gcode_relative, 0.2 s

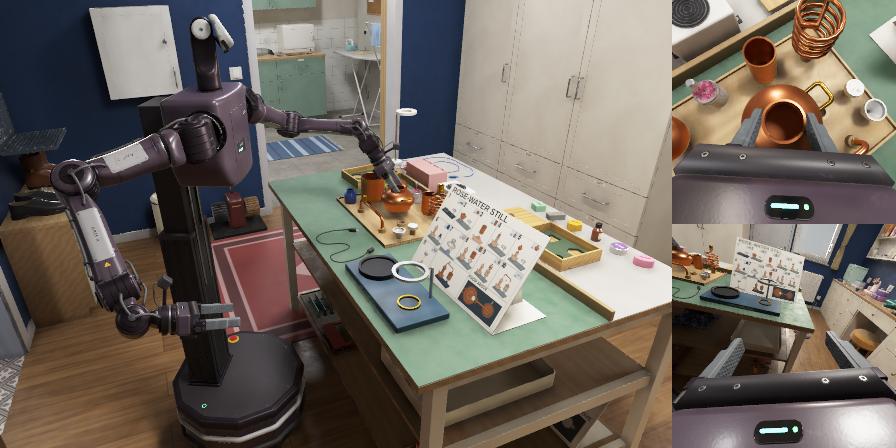R 226 -539 964, 90 40 -18, 44 -84 32, 110. L 628 377 912, 56 -12 -82, -22 -98 -1, 58. Base. Camera 576 -1394 1634, -10 89 -45, 99 10 -3

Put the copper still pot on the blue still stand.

T1 G91 G1 X-0.3 Y-0.6 Z-0.2
T2 G91 G1 X7.8 Y-44.5 Z13.8 A0.0 B0.0 C0.0 S46.6
